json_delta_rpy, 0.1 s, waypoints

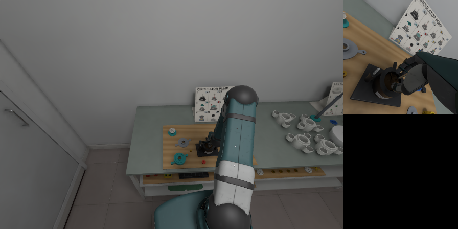R 506 -201 863, -1 0 -100, 90 -44 -1, 28, tips 15 25 124, 24 68 125, 6 68 125. Camera 19 158 1739, 67 -12 -73, -18 -98 0

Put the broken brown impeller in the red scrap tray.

{"arm": {"position": {"x": 0.0, "y": 0.0, "z": -12.6}, "rotation": {"roll": 0.0, "pitch": -0.3, "yaw": 0.7}, "thumb": {"thumb_x": -0.1, "thumb_y": -0.2, "thumb_z": 0.5}, "index": {"index_x": 0.0, "index_y": -0.1, "index_z": 0.0}, "middle": {"middle_x": 0.0, "middle_y": 0.1, "middle_z": -0.2}}}
